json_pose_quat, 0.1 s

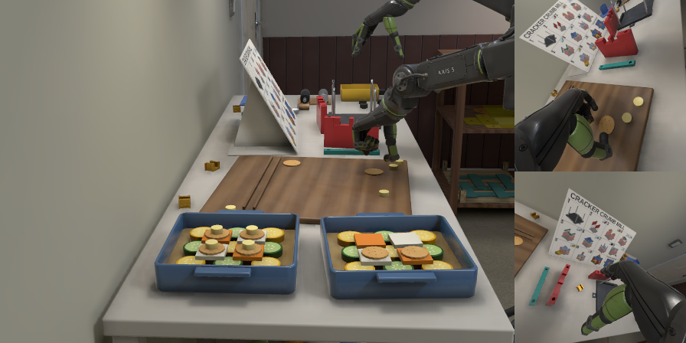R 420 71 1117, 0 0 -100, 100 0 0, 96, tips 15 -12 123, 21 106 124, 4 106 125, -13 107 122, -28 104 102. L 325 356 925, 1 -1 -100, -91 41 -1, 29, tips 16 -16 107, 16 -77 108, 6 -43 74, -10 -40 66, -21 -39 60. Base. Camera -110 1729 1367, 45 -84 -31, -88 -47 -2
{"right": {"position": [0.420, 0.071, 1.117], "rotation": [0.000, 0.707, 0.707, -0.001], "gripper": 0.096, "thumb": [0.015, -0.012, 0.123], "index": [0.021, 0.106, 0.124], "middle": [0.004, 0.106, 0.125], "ring": [-0.013, 0.107, 0.122], "little": [-0.028, 0.104, 0.102]}, "left": {"position": [0.325, 0.356, 0.925], "rotation": [0.000, 0.543, -0.840, 0.008], "gripper": 0.029, "thumb": [0.016, -0.016, 0.107], "index": [0.016, -0.077, 0.108], "middle": [0.006, -0.043, 0.074], "ring": [-0.010, -0.040, 0.066], "little": [-0.021, -0.039, 0.060]}, "base": [0.000, 0.000, 0.000]}

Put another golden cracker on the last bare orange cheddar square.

{"right": {"rotation": [0.000, 0.707, 0.707, 0.000]}, "left": {"position": [0.324, 0.357, 0.913], "middle": [0.006, -0.044, 0.073]}}
